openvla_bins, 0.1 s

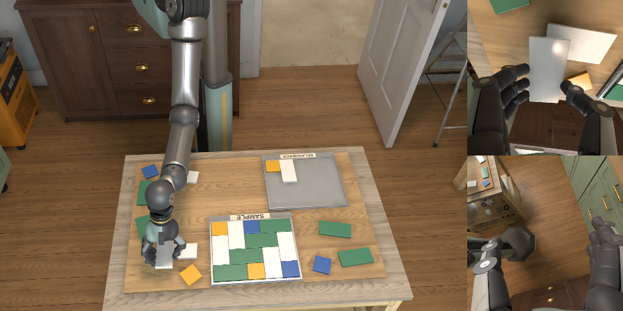R -670 -693 1592, -9 98 20, -99 -12 12, 126, tips 0 -75 145, 23 74 147, 0 74 147, -23 74 147. L -203 290 1273, -5 81 59, 100 -1 10, 45, tips 0 32 145, 23 -30 147, 0 -30 147, -23 -31 147. Base. Camera 2063, 0 -66 -75

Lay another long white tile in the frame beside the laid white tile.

128 128 128 128 128 128 255 128 128 128 128 128 128 128 128 128 128 128 128 149 118 133 121 131 126 61 128 128 128 128 128 128 128 128 128 128 128 128 128 128 128
